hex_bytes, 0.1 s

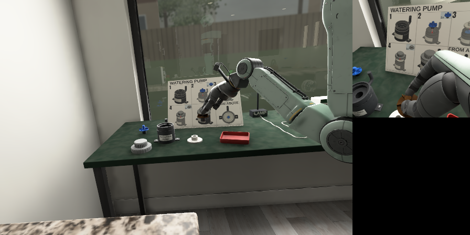R 107 182 796, -64 77 6, 10 1 99, 1, tips 20 41 148, 22 68 150, 8 53 76, -14 51 67. Base. Camera 1104, -2 25 97, 100 9 0

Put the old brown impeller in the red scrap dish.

74E7F07988378057BCFF3800800800800800800800800800800800800800800800
